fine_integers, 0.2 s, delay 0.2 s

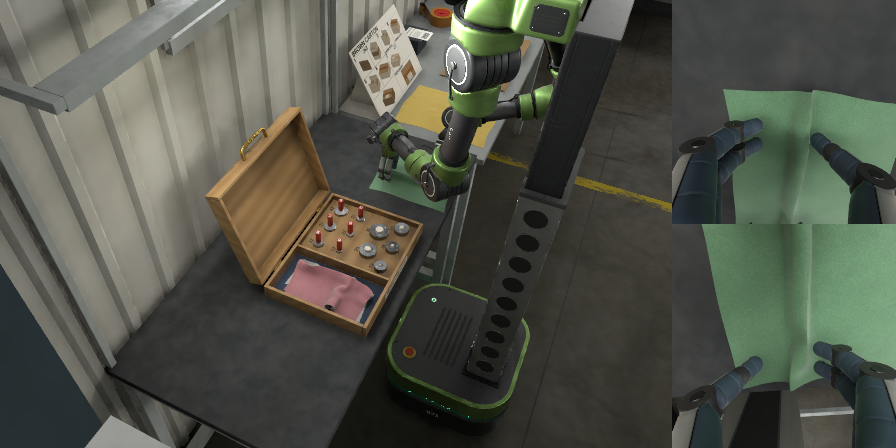R 206 -99 32, 0 1 -100, 0 -100 -1, 55, tips 0 -32 146, 12 39 147, -12 40 146. L 372 -102 31, -1 2 -100, -1 -100 -2, 51, tips 0 37 146, 12 -31 146, -12 -31 147. Base. Camera -135 1320 1357, 31 -62 -73, -90 -44 0
20597,-9931,3246,-31341,-43,-58,5450,0,-3199,14563,1152,3942,14657,-1151,3980,14632,37193,-10190,3083,-31166,88,120,5116,0,3742,14554,1152,-3117,14634,-1151,-3053,14671,0,0,0

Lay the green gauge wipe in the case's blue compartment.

20616,-11128,4316,-31341,-38,-57,3882,0,-2596,14565,1151,3246,14668,-1151,3290,14643,37199,-11395,4315,-31239,89,67,3316,0,2542,14554,1152,-2424,14634,-1152,-2456,14671,4,6,1
